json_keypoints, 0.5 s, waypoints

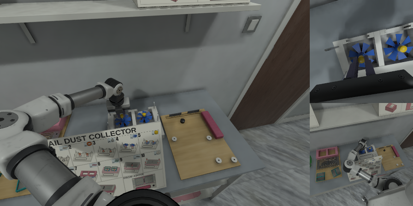R 790 57 84, 14 0 -99, 0 -100 0, 19. Base. Camera 250 -17 673, 70 -15 -70, -21 -98 0
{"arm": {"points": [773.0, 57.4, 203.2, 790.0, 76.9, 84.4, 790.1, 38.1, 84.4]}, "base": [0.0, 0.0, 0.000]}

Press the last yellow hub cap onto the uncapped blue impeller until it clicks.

{"arm": {"points": [772.4, 57.3, 195.7, 789.5, 72.3, 77.0, 789.6, 42.8, 76.9]}, "base": [-0.1, 0.0, 0.000]}
